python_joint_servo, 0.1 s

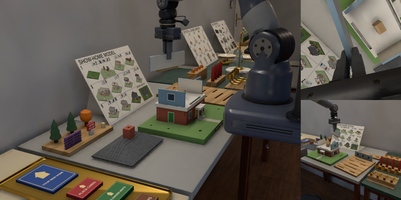R joints 19 32 86 0 62 -87, 488 -147 260, 0 0 -100, -93 38 0, 7. Torso joints 591. Base. Camera -77 1117 509, 44 -85 -30, -89 -45 -1
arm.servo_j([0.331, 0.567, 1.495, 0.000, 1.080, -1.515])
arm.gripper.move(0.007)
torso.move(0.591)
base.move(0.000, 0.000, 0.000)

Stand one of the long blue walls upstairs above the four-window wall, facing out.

arm.servo_j([0.268, 0.565, 1.550, -0.001, 1.027, -1.687])
arm.gripper.move(0.000)
